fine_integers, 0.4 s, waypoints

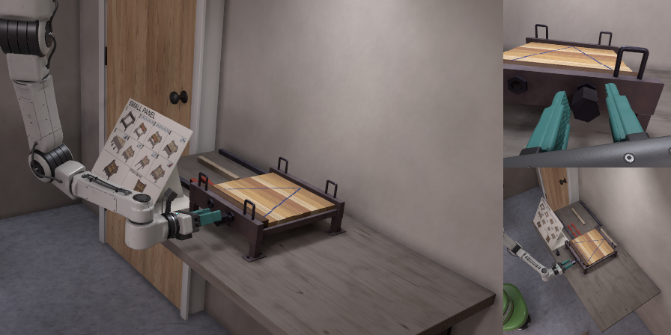R 736 -264 106, 100 0 0, 0 -96 28, 42. Base. Camera -196 -1518 842, 61 71 -35, 78 -62 8
73564,-26380,10627,20683,2951,20645,4153,0,0,0

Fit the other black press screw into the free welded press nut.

73432,-26382,13682,20681,2967,20663,4153,17,-4,0
